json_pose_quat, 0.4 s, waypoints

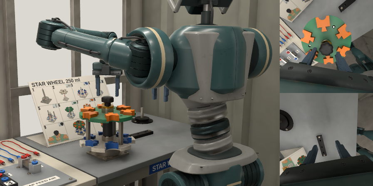R 540 -196 182, 0 0 -100, -97 -23 0, 59. L 425 142 254, 0 0 -100, -61 -79 0, 63. Base. Camera -879 831 527, 83 -53 -18, -54 -84 1
{"right": {"position": [0.540, -0.196, 0.182], "rotation": [0.000, 0.784, -0.621, 0.002], "gripper": 0.059}, "left": {"position": [0.425, 0.142, 0.254], "rotation": [0.001, -0.946, 0.323, 0.002], "gripper": 0.063}, "base": [0.000, 0.000, 0.000]}

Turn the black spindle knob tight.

{"left": {"position": [0.374, 0.141, 0.300]}}
